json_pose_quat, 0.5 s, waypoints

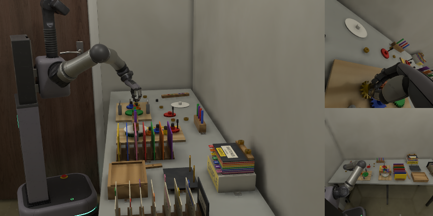R 451 -209 52, 0 0 -100, 50 -87 0, 10, tips 12 27 105, 20 48 105, 5 51 105, -8 36 47. Base. Camera -186 -2178 655, 36 88 -30, 93 -38 -1
{"arm": {"position": [0.451, -0.209, 0.052], "rotation": [0.001, 0.966, 0.257, 0.002], "gripper": 0.010, "thumb": [0.012, 0.027, 0.105], "index": [0.020, 0.048, 0.105], "middle": [0.005, 0.051, 0.105], "ring": [-0.008, 0.036, 0.047]}, "base": [0.000, 0.000, 0.000]}

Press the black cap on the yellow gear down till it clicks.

{"arm": {"position": [0.450, -0.210, 0.066], "gripper": 0.021, "thumb": [0.012, 0.023, 0.105], "index": [0.020, 0.056, 0.105], "middle": [0.005, 0.056, 0.105], "ring": [-0.008, 0.033, 0.052]}}
